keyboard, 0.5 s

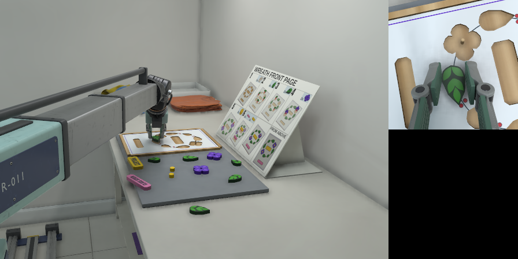R -125 429 1333, -7 81 58, 99 1 12, 28. Base. Camera 476, 1 30 96, 100 -2 0

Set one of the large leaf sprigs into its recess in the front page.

> f9 w1 x2
